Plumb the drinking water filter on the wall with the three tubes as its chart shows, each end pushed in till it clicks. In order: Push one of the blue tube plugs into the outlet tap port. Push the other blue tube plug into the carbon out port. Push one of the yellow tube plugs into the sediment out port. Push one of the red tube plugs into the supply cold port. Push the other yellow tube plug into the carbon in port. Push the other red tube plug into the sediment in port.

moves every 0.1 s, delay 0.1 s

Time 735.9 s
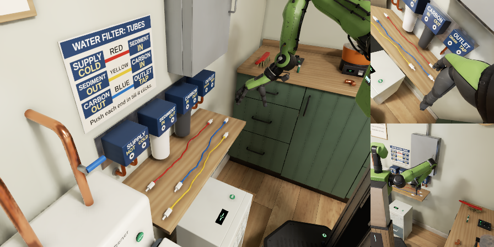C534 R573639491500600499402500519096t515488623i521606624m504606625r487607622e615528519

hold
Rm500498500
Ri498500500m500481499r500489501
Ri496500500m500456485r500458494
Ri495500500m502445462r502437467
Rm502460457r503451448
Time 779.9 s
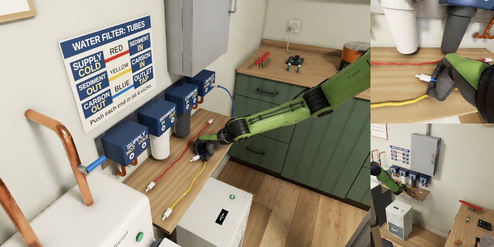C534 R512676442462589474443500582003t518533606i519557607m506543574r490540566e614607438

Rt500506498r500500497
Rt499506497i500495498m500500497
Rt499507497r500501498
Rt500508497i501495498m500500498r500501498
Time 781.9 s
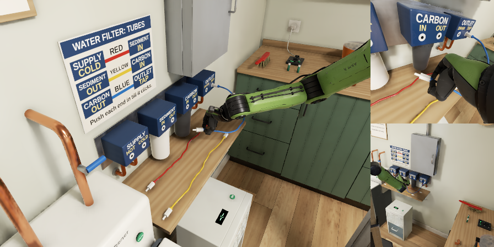C534 R519649456464593499492498600000t517537606i519554607m507545563r490543556e611599447

R510485514502517497500
R509485513502516497500t502512493i502489493m500501499r500500499
R509485513502516497500t502509495i501491495
R509485514502516497500
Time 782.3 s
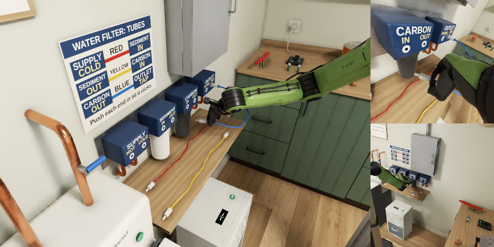C534 R523643462469595509516495599000t517537606i519554608m506546562r490543555e607598447

R508485514502517497500
R507484513501517497500t502510495
R506484512501517497500
R503485512500516497500
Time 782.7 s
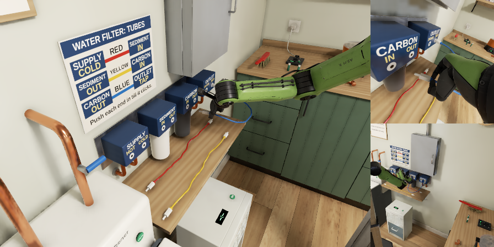C534 R526637468476595518539492592000t517536606i519554608m507546562r490543555e601595446

R499487511499515497500
R495490509497513497500
R492492507496510496500
R492494504495507496500
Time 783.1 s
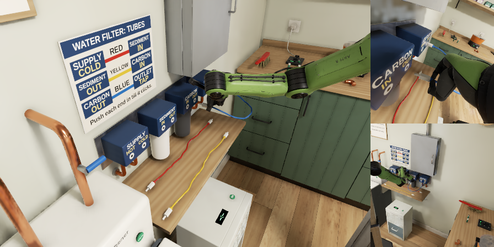C534 R524633471484597518555494583000t517536606i519554608m507546562r490543555e592592443

R494496502496505497500
R497498501
R499499500499501499500
hold
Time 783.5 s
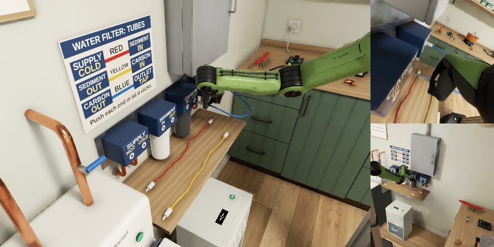C534 R523632472488598514558495581000t517536606i519554608m507546562r490543555e588590441

R500500500500500500500
hold
R500499500
hold
hold
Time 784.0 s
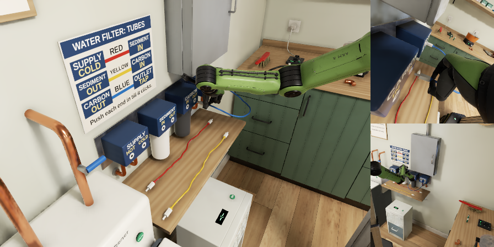C534 R523632472488598514558496581000t517536606i519554608m507546562r490543555e588590441

hold
R498499501501501503500
R496498502502501505500t502511494i502490494m500499501
R495498503501501504500
R495499503500500502500
